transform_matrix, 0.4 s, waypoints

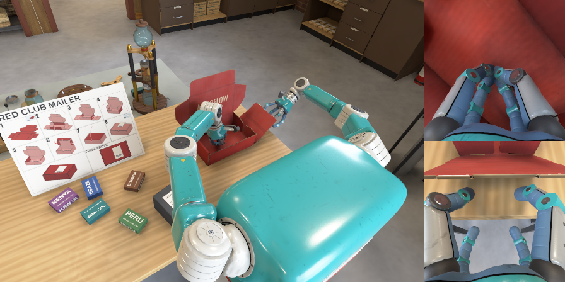R 502 -400 42, 3 79 -62, 70 -46 -55, 70, tips 0 -42 124, 42 0 123, 0 41 124, -41 0 123. L 510 -123 16, 0 -31 -95, -100 3 -1, 0, tips 0 4 123, 6 0 124, 0 -5 123, -6 0 122. Base. Camera -119 420 861, 55 -43 -71, -55 -83 8
right matrix: 0.716 0.698 0.032 0.502 0.413 -0.459 0.787 -0.400 0.563 -0.550 -0.616 0.042; gripper: 0.070; thumb: 0.000 -0.042 0.124; index: 0.042 0.000 0.123; middle: 0.000 0.041 0.124; ring: -0.041 0.000 0.123
left matrix: -0.031 -1.000 -0.002 0.510 -0.949 0.030 -0.314 -0.123 0.314 -0.007 -0.949 0.016; gripper: 0.000; thumb: 0.000 0.004 0.123; index: 0.006 0.000 0.124; middle: 0.000 -0.005 0.123; ring: -0.006 0.000 0.122
base: 0.000 0.000 0.000

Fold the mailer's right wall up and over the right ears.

right matrix: 0.717 0.696 0.030 0.505 0.389 -0.435 0.812 -0.341 0.579 -0.570 -0.583 0.056; thumb: 0.000 -0.042 0.123; middle: 0.000 0.042 0.124; ring: -0.042 0.000 0.124
left matrix: -0.028 -1.000 -0.008 0.509 -0.952 0.029 -0.306 -0.122 0.306 -0.001 -0.952 0.001; thumb: 0.000 -0.019 0.105; index: -0.028 0.000 0.094; middle: 0.000 0.028 0.095; ring: 0.023 0.000 0.097
